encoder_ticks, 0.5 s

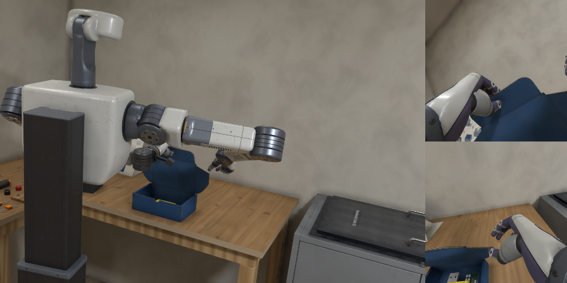R joints 33 89 -58 120 24 -23 122, 520 -346 1064, 39 61 -69, 84 -54 0, 24, tips 15 28 124, 23 67 125, 6 67 125, -9 40 66, -21 39 60. L joints 59 1 -98 98 -37 -89 93, 532 -164 1106, 83 -17 -53, -52 10 -85, 0, tips 15 -41 123, 25 -55 125, 6 -55 126, -10 -40 57, -21 -40 52. Torso joints 820. Base. Camera -1173 -608 1630, 95 16 -26, 19 -98 10
2427,3056,1387,3408,2320,1783,3439,24,15,28,124,23,67,125,6,67,125,-9,40,66,-21,39,60,2724,2058,936,3168,1632,1030,3105,0,15,-41,123,25,-55,125,6,-55,126,-10,-40,57,-21,-40,52,820,0,0,2048

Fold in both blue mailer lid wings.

2427,3054,1387,3407,2324,1783,3435,24,15,28,124,23,67,125,6,67,125,-10,41,66,-21,40,60,2624,2020,817,2942,1288,985,3306,0,16,-53,119,21,-45,122,6,-44,121,-11,-42,56,-21,-41,51,820,0,0,2048
